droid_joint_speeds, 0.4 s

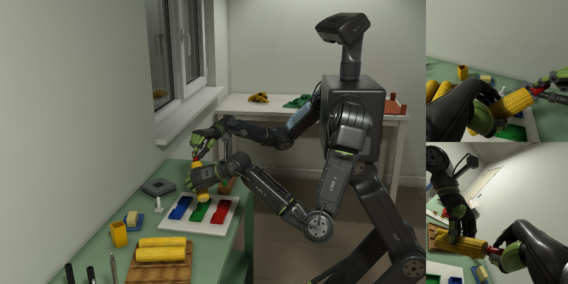R joints 37 16 -35 94 71 -40 -37, 549 58 225, 37 59 -72, 29 66 69, 3, tips 14 34 124, 16 60 125, 7 45 63, -10 43 56, -22 42 51. L joints 13 22 -9 117 33 -65 59, 520 143 171, 26 -72 -65, -94 -34 1, 37, tips 14 -21 124, 21 -72 125, 4 -73 125, -12 -73 122, -28 -70 110. Torso joints 463. Base. Camera 231 1324 743, 19 -92 -34, -98 -19 -3

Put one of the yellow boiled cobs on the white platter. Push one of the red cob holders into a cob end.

[0.02, 0.07, 0.04, 0.06, 0.04, -0.05, 0.04, 0.94, -0.010, -0.076, 0.029, -0.010, 0.073, 0.032, 0.000, 0.000, 0.000, 0.000, 0.000, 0.000, 0.000, 0.000, 0.000, -0.01, 0.00, 0.00, 0.01, -0.01, 0.01, -0.01, 0.77, 0.000, 0.000, 0.000, 0.000, 0.000, 0.000, 0.000, 0.000, 0.000, 0.000, 0.000, 0.000, 0.000, 0.000, 0.000, 0.000, 0.000, 0.000, 0.000]
